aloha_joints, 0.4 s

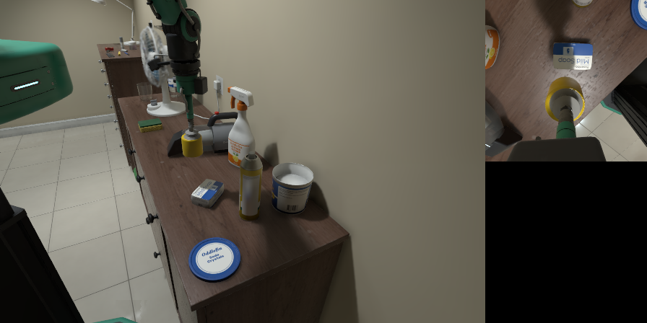R joints -72 42 21 84 0 32 71, 205 440 179, 0 1 -100, 1 -100 -1, 0. Torso joints 902. Camera 525 -135 497, -25 82 -52, 95 30 2
[-1.250, 0.734, 0.369, 1.470, 0.002, 0.560, 1.239, 0.00, 0.902]

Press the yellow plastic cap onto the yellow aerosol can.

[-1.080, 0.637, 0.317, 1.483, -0.002, 0.700, 1.073, 0.00, 0.902]
